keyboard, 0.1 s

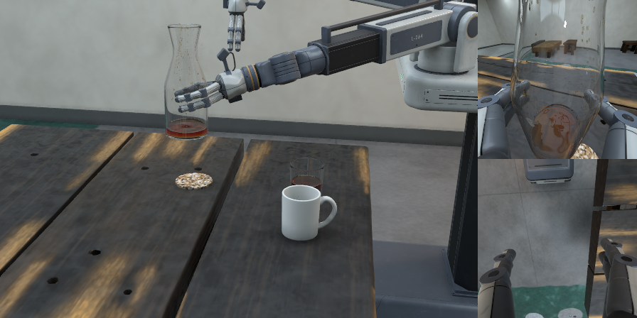R 0 417 2001, 0 100 0, -17 0 -99, 126, tips 0 -75 146, 12 74 147, -12 74 147. L -128 425 1416, -95 24 -17, -16 8 98, 86, tips 0 52 145, 12 -51 146, -12 -53 146. Camera 1466, 0 38 93, 100 0 0

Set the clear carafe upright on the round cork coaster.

L> d2 f13 w16 i1 x15
